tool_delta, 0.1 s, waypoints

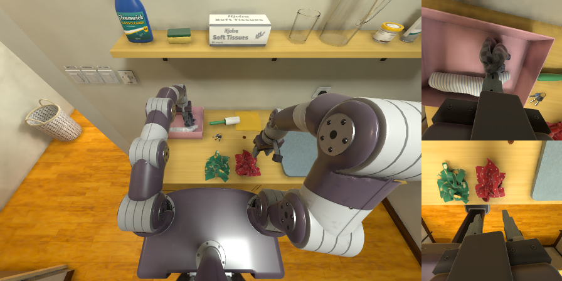R 221 554 288, 0 100 0, 98 0 18, 46. L -163 694 639, 0 99 14, 100 0 0, 2. Base. Head 0 57. Camera 1677, 0 84 54, 100 0 0

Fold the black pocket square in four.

R500501500 L503483515500500500502 B500501500 E500499
